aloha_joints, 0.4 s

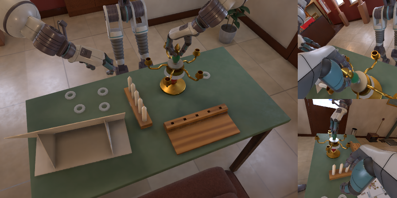R joints 112 69 -121 110 -53 45 143, 535 -264 264, -29 17 -94, 50 87 0, 53, tips 22 21 153, 34 94 155, 9 95 155. L joints 103 49 -109 109 123 -56 -74, 529 101 250, 1 -1 -100, 46 89 -1, 11, tips 18 -41 152, 33 -79 156, 8 -66 153. Torso joints 550. Base. Camera 1267 -290 941, -58 20 -79, 32 95 0
[1.801, 0.849, -1.905, 1.903, 2.141, -0.974, -1.289, 0.09, 0.018, -0.041, 0.152, 0.033, -0.079, 0.156, 0.008, -0.066, 0.153, 1.959, 1.208, -2.110, 1.912, -0.917, 0.784, 2.495, 0.45, 0.022, 0.021, 0.153, 0.034, 0.094, 0.155, 0.009, 0.095, 0.155, 0.550, 0.000, 0.000, 0.000]

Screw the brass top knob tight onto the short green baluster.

[1.788, 0.812, -1.881, 1.868, 2.159, -1.101, -1.428, 0.00, 0.025, -0.070, 0.141, 0.030, -0.052, 0.145, 0.008, -0.060, 0.150, 1.962, 1.209, -2.110, 1.916, -0.921, 0.782, 2.501, 0.45, 0.022, 0.020, 0.153, 0.034, 0.094, 0.155, 0.009, 0.095, 0.155, 0.550, 0.000, 0.000, 0.001]
